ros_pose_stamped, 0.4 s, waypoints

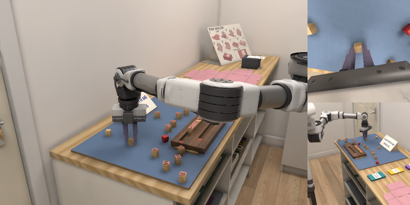R 761 165 36, 0 0 -100, -90 -43 0, 19. Base. Camera 286 883 498, 44 -82 -36, -89 -46 -2
pose: {position: {x: 0.7613, y: 0.1648, z: 0.0360}, orientation: {x: -0.847, y: 0.532, z: 0.001, w: 0.000}}
gripper: {position: 0.0188}
base: {forward: 0.0000, left: 0.0000, turn_left: 0.000}

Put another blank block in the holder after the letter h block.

pose: {position: {x: 0.7579, y: 0.1623, z: 0.0661}, orientation: {x: -0.847, y: 0.532, z: 0.001, w: 0.000}}
gripper: {position: 0.0000}
base: {forward: -0.0004, left: -0.0003, turn_left: 0.000}
